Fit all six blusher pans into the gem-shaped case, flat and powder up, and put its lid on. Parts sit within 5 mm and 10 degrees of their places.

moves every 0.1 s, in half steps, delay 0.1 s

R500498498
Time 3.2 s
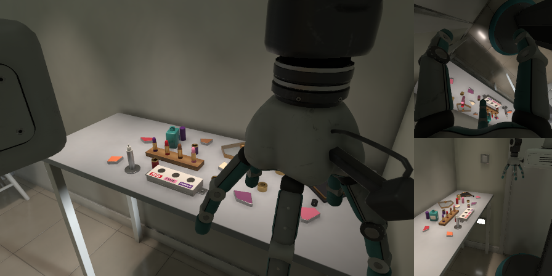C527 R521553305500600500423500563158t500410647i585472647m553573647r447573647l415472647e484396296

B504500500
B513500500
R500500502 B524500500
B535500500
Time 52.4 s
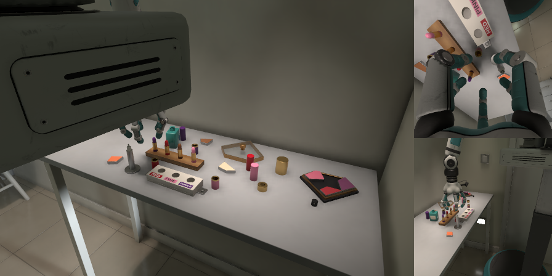C527 R451581424500600500408500539074t500455647i543486647m526536646r473537646l457486647e456425383

R388502532500498502500
R403510526500498500500
R421514521
R450518513500498502500
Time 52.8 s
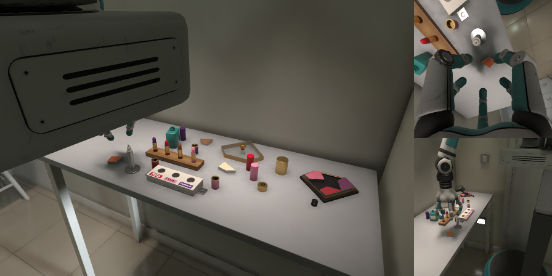C527 R429583431501600499407501537074t500455647i543486647m526536646r473537646l457486647e442429384

R475518505
hold
R500502498
hold
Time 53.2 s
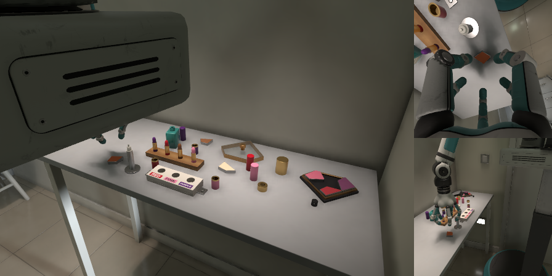C527 R424586432500600499407500537074t500455647i543486647m526536646r473537646l457486647e438434385

hold
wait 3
R501496496
hold
R502498498
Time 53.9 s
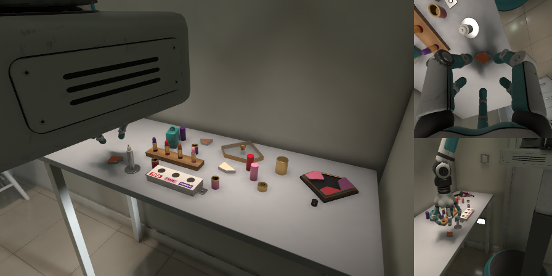C527 R424586432500600500407500537074t500455647i543486647m526536646r473537646l457486647e438434385

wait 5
R500504498t500503500i497501500m498497500r502498500l504501500
R500514498t500507500i493502500m496495500r504495500l507502500
R501530496500498500500t500510500i490503500m494492500r506492500l510503500
R502542498500496500500t500505500i495502500m497496500r506492500l505502500
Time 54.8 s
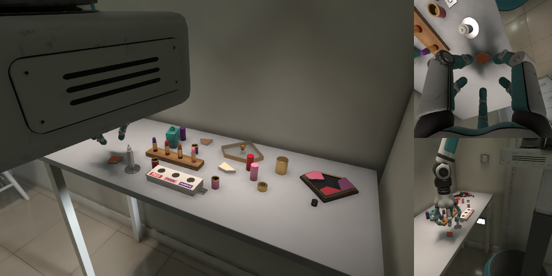C527 R424587432500600499407500537069t500458647i540487647m525534646r475535646l460487647e438435386

R500556498t500505500i495502500m497496500r502496500l505502500
R500564498502498500500t500501500i499501500m499499500l501500500
R500562498t500504499i494502498m497496499r502497499l506502498
R502550498t500501500i499500500m500499500r501500500l502501500
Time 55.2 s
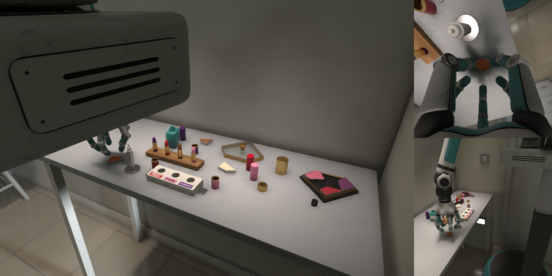C527 R424599432500600499406500535055t500465647i534489647m521529646r479529646l467489647e437445390

R501532496t500501500i498500500m499499500r501499500l502501500
R501518496t500504499i495502499m497496499r503496499l505502499
R500508498t500500501i500501500m500500501r499500500l501500500
Ri501500500r500500501l499499500
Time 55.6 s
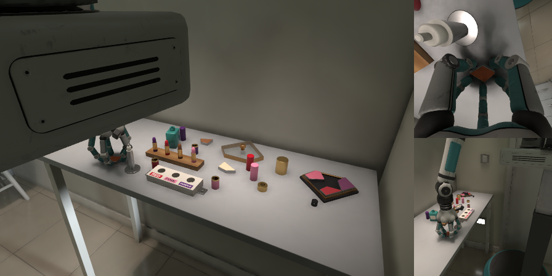C527 R424607432500600500406500534050t500467646i531490646m520527646r481527646l470490646e436452392

Rt500498501m501501501r499501501l497499501
Rt500502500i499500501m499499500l501500501
Rt500506499i495501500m497495499r503497500l504501500
Ri492502501m497495500r505494500l505502500
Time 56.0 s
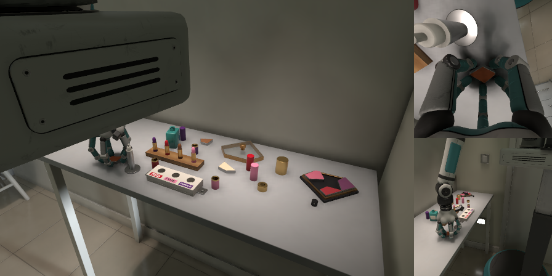C527 R424608432500600500406500534050t500467647i531490646m519527647r480527647l469490647e436452392

Rt500505500i495501500m497496500r503496500l505502500
Rt500504500i495502500m497496500r503496500l505502500
Ri499501500m498498500l502501500
Rt500502499i494502498m497496498r503495498l505501498
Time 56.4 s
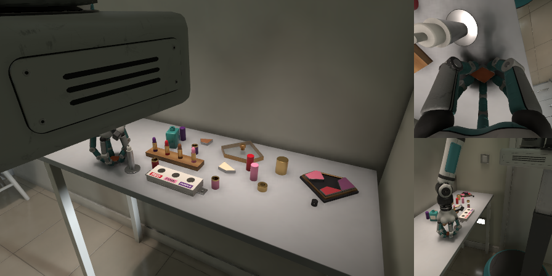C527 R424608432500600500406500534038t500474647i525492647m516522647r484523647l475492647e436452392

Rt500502498i493502497m497496497r504495497l506501497
hold
Rl505501498
Rm498498499r503497498l504501498
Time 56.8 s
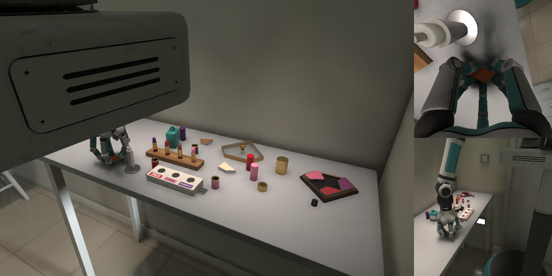C527 R424608432500600500406500534035t500474646i524492647m515520646r485521646l476492646e436452392

hold
hold
R500486498m499497499
R500470498
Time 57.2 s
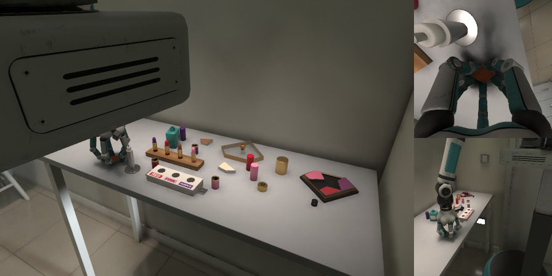C527 R424608432500600500406500534035t500474646i524492647m514520646r485521646l476493646e436452392

R501442496l504500498
R505420495i493502497
R517400494500506500500
R537398490500512500500
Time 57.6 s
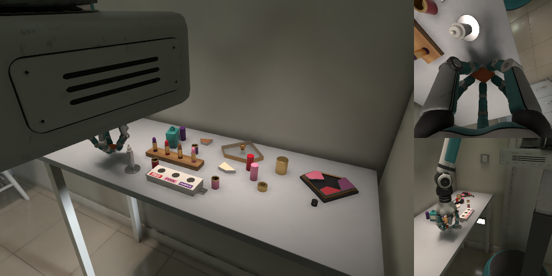C527 R424595432500600500406500535035t500474646i524492647m515520646r485521646l476492646e437443389

R572422481500522500500
R603454472498530500500
R619480471498534500500
R621492471500536500500
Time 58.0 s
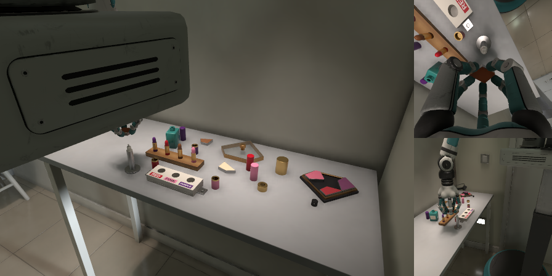C527 R441580428499600500414500551035t500474646i524492647m515520646r485521646l476492646e447427383

R623498470500538498500
R622498468500538498500i493503496l504499499
R620498469500536498500
R620498469500536498500
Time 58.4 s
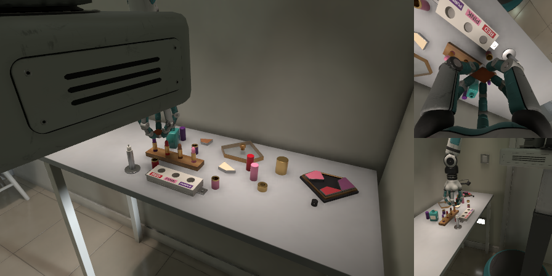C527 R467580422500600500431500573035t500474646i524492646m515520646r485521646l476492646e463424382

R621498471500536500500
R621498471500536500500m499497499
R621498471500536498500i494502498m500498500r502499500
R620498469500536498500i493502497m500498499r502498499
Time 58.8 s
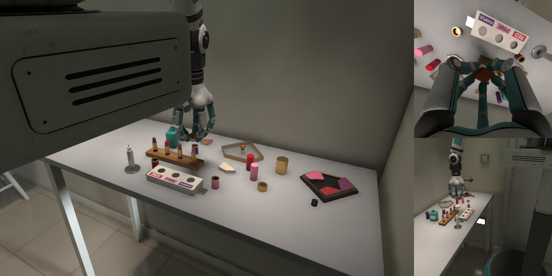C527 R493580416499600500453500588035t500474646i524492646m515520646r485520646l476492646e480423379

R620498469500536498500m499497499
R620498469500536498500m500498499
R621498471500536498500m499497499r503498499
R623498470500538498500i493503497
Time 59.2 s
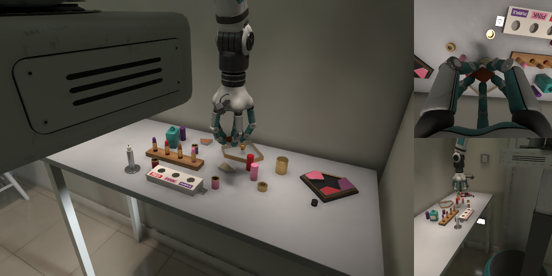C527 R519580410499600500478500598035t500474646i524492646m515520646r485521646l476492646e496425374

R622498468500538500500
R620498469500536500500i494502498m500499500r502499499l503499499
R621498471500536498500
R621500471500536498500t500501500
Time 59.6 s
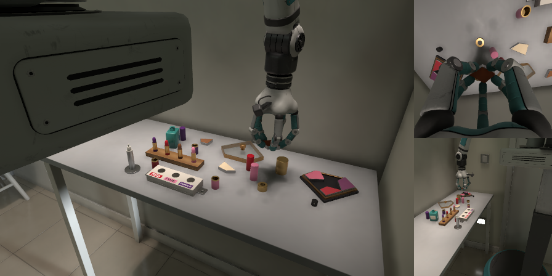C527 R545580404499600500506500600035t500474646i524492646m515520646r485521646l476492646e510428367

R621502471500536498500i494502497m500498499
R618508469500536498500
R610528471500534498500
R597550476500530498500t500502499
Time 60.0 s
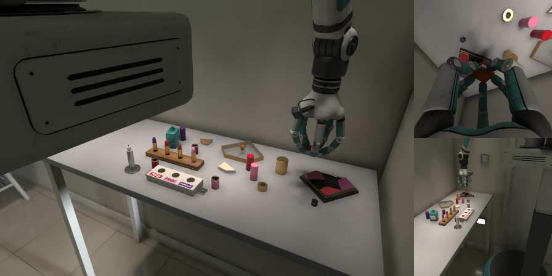C527 R571582398499600499532501595035t500474646i524492646m515520646r485521646l476492646e522436360

R568570484502520500500
R541574489502512498500i493502497r502498499
R515558493500506498500t500502499m499497499r503498499l504500499
R504536497t500503499r503497499
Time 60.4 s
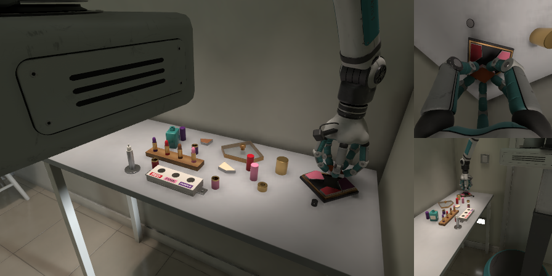C527 R585596395499600500545501589035t500474646i524492646m515520646r484521646l476492646e531453358

R498516500t500502499m500498499r502498499
Ri494502498m501499500r502499499l503499499
hold
Rm500498500
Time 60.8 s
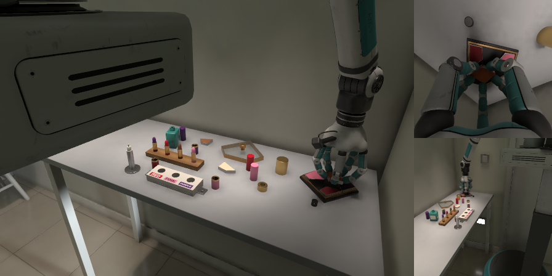C527 R585600395500600499545501589035t500474646i524492646m515520646r485521646l476492646e532458359

hold
R500498498
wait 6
R498498498
hold
R498498500
hold
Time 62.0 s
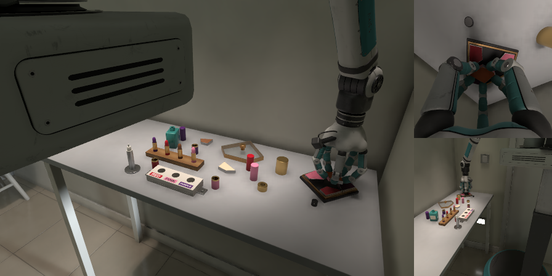C527 R585600395500600499545501589035t500474646i524492647m515520646r485521646l476492646e532457359

hold
R498506498
R500512498
R500516500
R500514500
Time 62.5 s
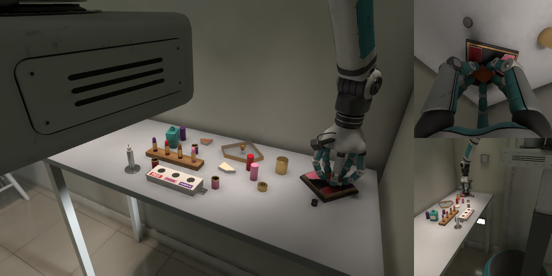C527 R584602395500600499545501589035t500474646i524492647m515520646r485521646l476492646e532459359

R498510498
Rt500501500i495502498m500499499l502499499
Ri498501500m500499500r501500500l501500500
Rt500499500i501500500m500501500r500501500l499500500
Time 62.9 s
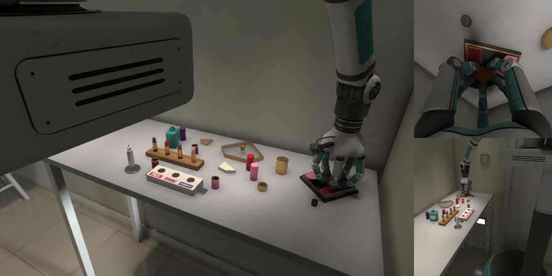C527 R584604395500600499545501589035t500474646i524492647m515520646r485521646l476492646e532461359

Rm501501500r499501500
Rt500499500i501500500m501501500r499501500l499499500
Rt500499500i501500500m501501500r499501500l499499500
Rt500499500m501501500
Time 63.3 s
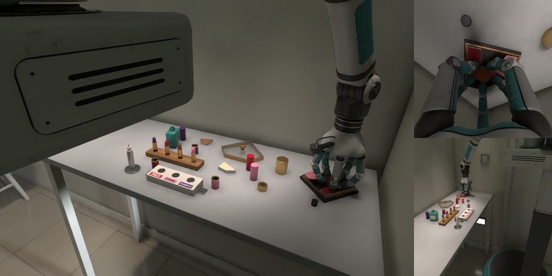C527 R585604395500600499545501589038t500473646i525491647m516521646r484522646l474492646e532461359

hold
Rt500499500i502499500m501502500r500501500l498500500
hold
hold
Rt500499500r499501500
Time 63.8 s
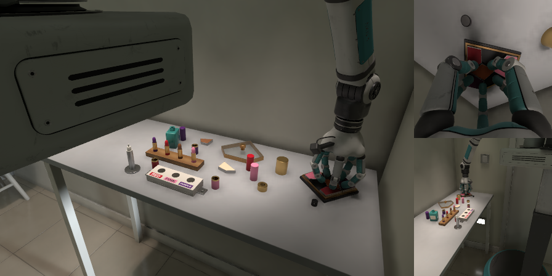C527 R585604395500600499545501589041t500471646i527490647m517523646r483523646l473491646e532461359

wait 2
R500488498
R496472501t500497500i503500499m501502500r499502500l498499500
R482452512500498500500t500494500i506499499m504505500r497505500l494498500
R463444526500496500500t500491501i509498500m505508500r495507500l491497500
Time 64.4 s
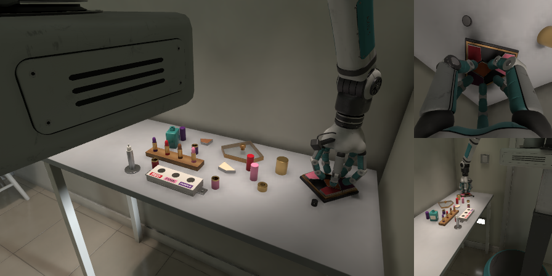C527 R585601395500600500545500589044t500470646i528490647m517524646r482524646l472491646e532459359

R436452546500494500500t500490500i511497500m507509500r494509500l489496500
R413470563500492500500t500490500i510497500m506509500r494509500l490496500
R403484573500490500500t500493500
R401494574500490502500l496499500
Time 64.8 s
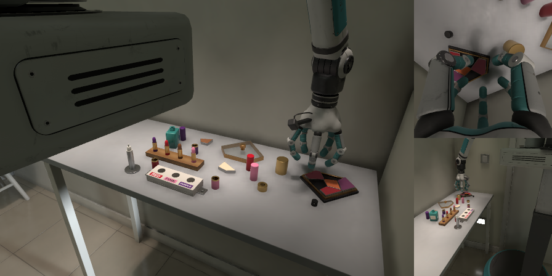C527 R572592405500600500542500591066t500459646i539488646m524533646r476533646l461487647e525448364

R401498574500490502500
R401498572500490500500
R403498571500490500500
R403498571502490502500
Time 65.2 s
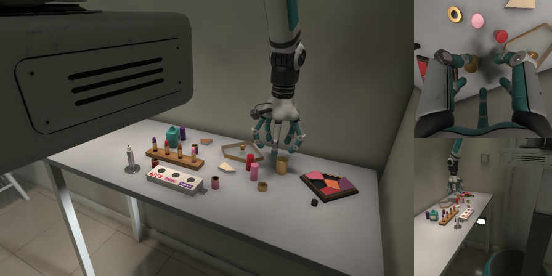C527 R548591423501600499534501594073t500455646i542487646m526536646r474536646l457486647e513446375

R403498573502490502500
R403498573500490502500
R403498571500490500500
R403498571502490500500
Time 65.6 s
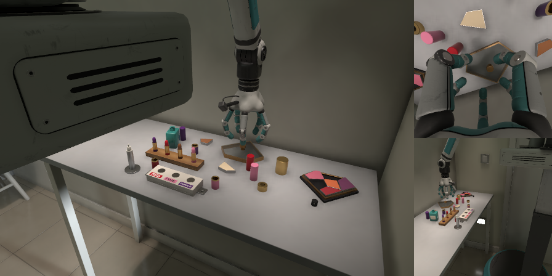C527 R527591439500600499527501596074t500455646i542486646m526536646r474536646l457486647e501447383

R403498571502490502500
R407502571500490502500
R415506563500492502500
R429510552500492500500
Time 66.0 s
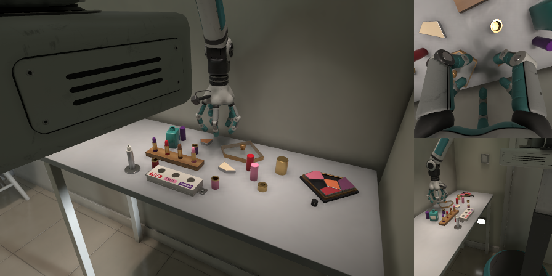C527 R507592455500600499520501598074t500455646i542486646m526536646r474536646l457486647e488451390

R454514532
R477514515502498502500
R493508506
hold
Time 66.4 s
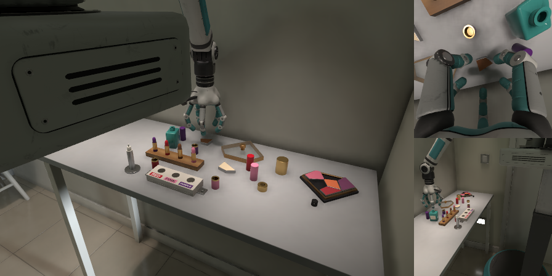C527 R498595462500600500517500599074t500455646i542486646m526536646r474536646l457486647e481458394

hold
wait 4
R501496496
hold
hold
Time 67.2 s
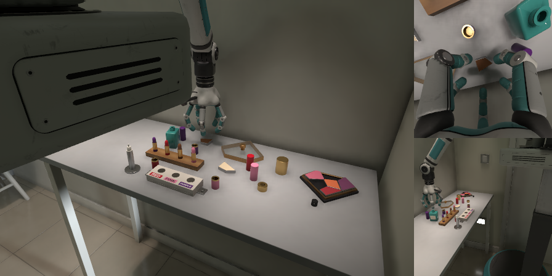C527 R498595462500600500517500599074t500455646i542486646m526536646r474536646l457486647e481458394

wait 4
R500504498t500503500i497501500m499498500r501497500l503501500
R500512498t500507500i494502500m497495500r503495500l507502500
R500526498t500510500i491503500m495492500r505492500l510503500
R500536498t500505500i496501500m497496500r503497500l504501500
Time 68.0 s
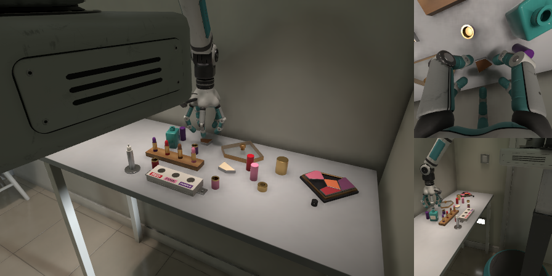C527 R498597462500600500517500599066t500460646i539488646m525534646r476533646l461487647e482459394

R499542496t500503499i494502499m496495499r504495499l506502499
R500540498t500501500i499500500m500500501r500499500l501500500
R500530498t500504500i497501500m498498500r502497500l504501500
R500516498i497501501m498497501r502497501
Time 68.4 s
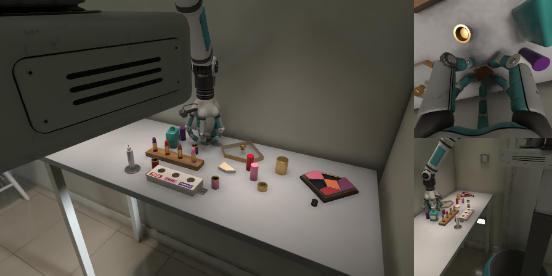C527 R498605462500600500517500599056t500464646i534489646m521529646r479529646l467489646e482467395

R502506498t500502499i496501499m497496499r503496499l505502499
R502500498t500500501i500500501m500499500r501500500l501500500
Rt500500501i499500500m499499500r501499500l501500500
Rt500503500i495501499m497496499r503496499l504501499
Rt500501500i499500500m499500500r500500501l500500501
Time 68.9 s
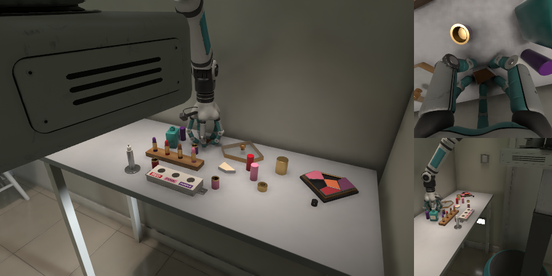C527 R498608462500600500517500599050t500467647i532490647m520527646r481527646l470490646e482470395

Rt500504499i497501500m498498500r501498500l503501500
Rt500505500i497501501m498497501r502497501l503501501
Rl504502500
Rt500504500i496502500m498496500r503496500l504502500
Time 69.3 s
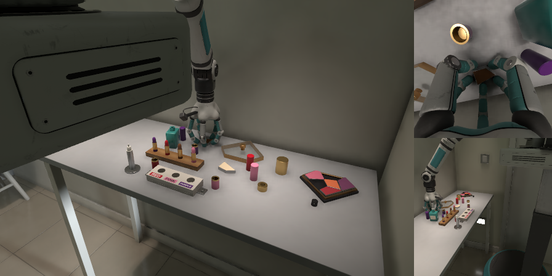C527 R498608462500600500517500599043t500471646i528491647m517524646r482524646l472491646e482470395

Rt500504500i495502500m497495500r503495500l505502500
R500498498t500501500i497501499m498497499r502497499l503501499
Rt500503499i495502498m497496498r503495498l505501498
Rr503496497
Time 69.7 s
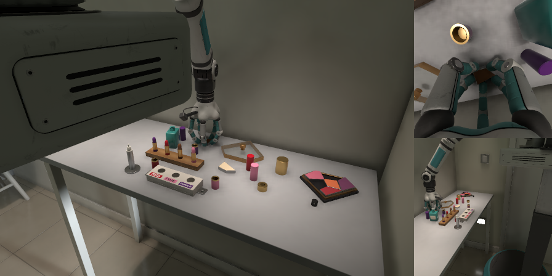C527 R498608462500600500517500599035t500475647i525492647m515521647r485521647l476492647e482470395

hold
Rr502497498
Rr501497499l504502498
hold
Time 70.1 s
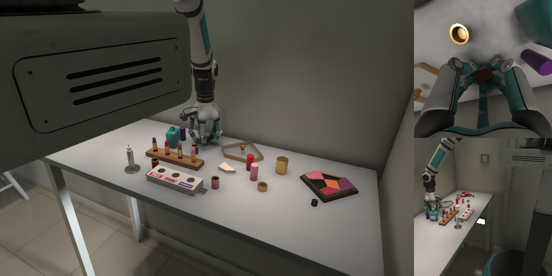C527 R498608462500600500517500599033t500475646i524492647m514520646r486520646l477492646e482470395

Rt500503498i495501498
R500496498t500502499i496501498m500498499r500497499l503501499
R500484498
R501468496
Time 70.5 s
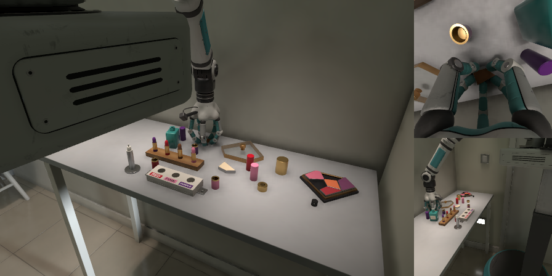C527 R498608462500600500517500599033t500475646i524492646m514520646r486520646l477492646e482470395

R505442493500496500500
R515426485500490500500
R543426462500470500500
R570442436500448500500
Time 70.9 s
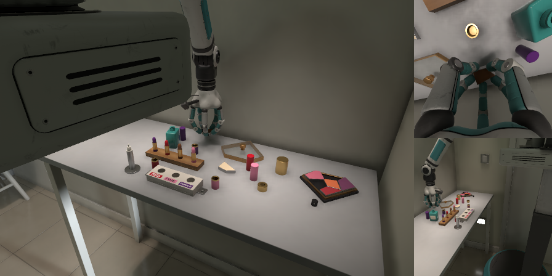C527 R499598461500600500513500599033t500475646i524492646m514520646r486520646l477492646e482459394

R590466422498436500500t500503499m500497499l504501498
R595484419498432500500i495501498m499496499r501496499l505501498
R595496417500430500500
R593498417500428500500t500503498i495502498r501496498
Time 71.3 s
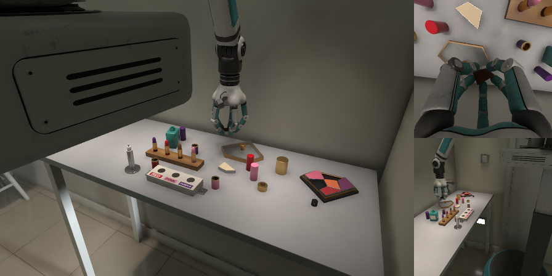C527 R519590444499600500464500593033t500475646i524492646m514519646r486520646l477492646e493447387

R593498415500428498500l505502498
R595496417500430498500
R595498415500430500500
R595500415500428500500
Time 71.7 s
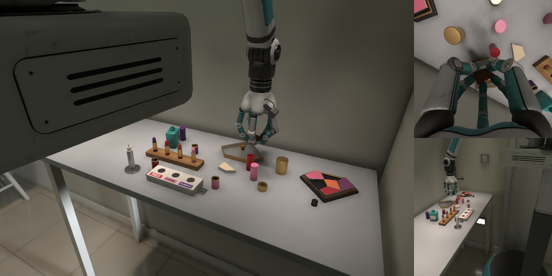C527 R539589427500600500423500563033t500475646i524492646m514519646r486520646l477492646e505443379

R595498417500428498500
R595498417500428498500
R595504417500430500500
R591512420500432500500
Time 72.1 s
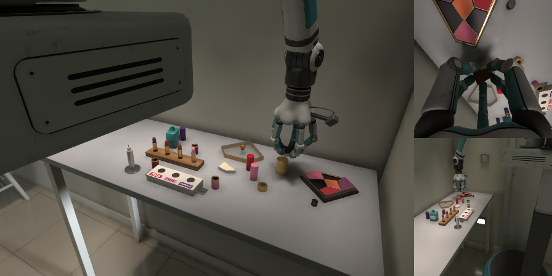C527 R560590409500600500401500516033t500475646i524492646m514519646r486520646l477492646e518443369

R577528431500442498500
R556540447500456498500
R533540471500474498500
R514530489500488498500
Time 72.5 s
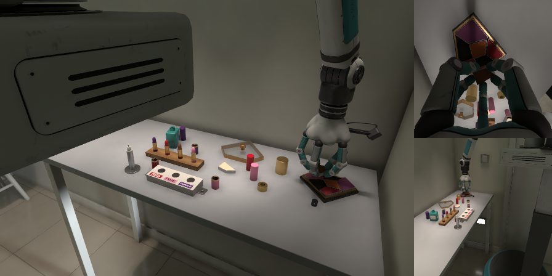C527 R575597396499600500403499478033t500475646i524492646m514519646r486520646l477492646e528449361

R501514496
R497504496
hold
Rt500504499m500496499r500496499
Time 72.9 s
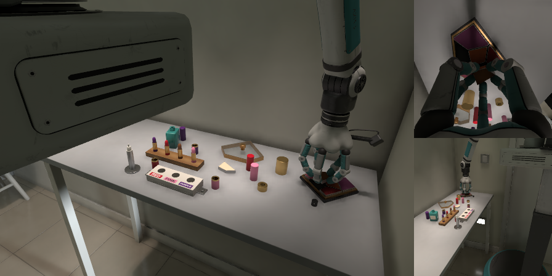C527 R576600395500600500403500475033t500475646i524492646m514519646r486520646l477492646e529453361

hold
hold
R498498500
hold
R498498500
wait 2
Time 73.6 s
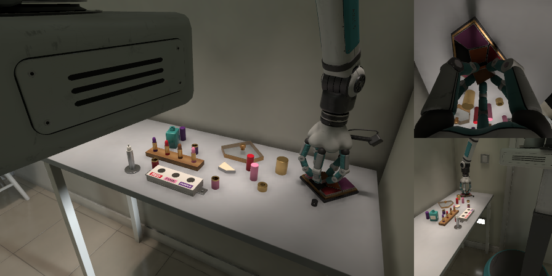C527 R576600395500600500403500475033t500476646i524492646m515519646r486520646l477493646e529453361

hold
hold
Rm499496498l506501497
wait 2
R491506496502500491500
R484512493505502485500
R484516493505500487500
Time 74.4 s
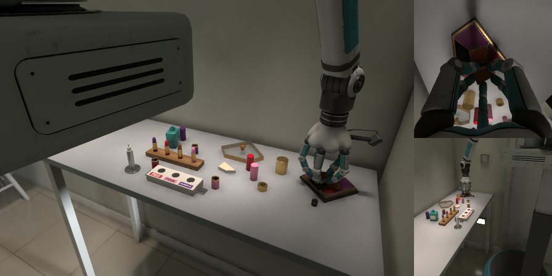C527 R575601395502600500403502475033t500476646i524492646m514519646r486520646l477492646e529452361

R491516496502500491500
R495512497
R498506498500500498500
R502500502
